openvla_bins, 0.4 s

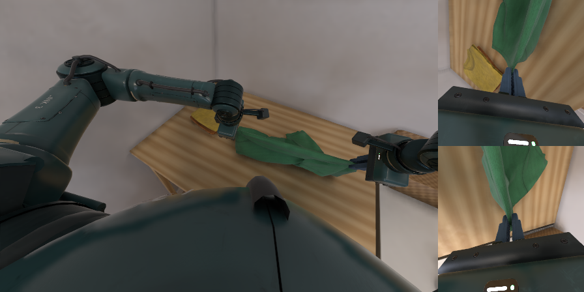R 401 53 429, 14 22 97, 30 -94 17, 6. L 50 -58 513, 15 20 97, -29 94 -15, 3. Base. Head 14 53. Camera 1277, 0 -61 -79

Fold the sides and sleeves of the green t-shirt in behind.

123 148 130 118 126 130 16 123 148 130 116 126 130 0 128 128 128 128 128
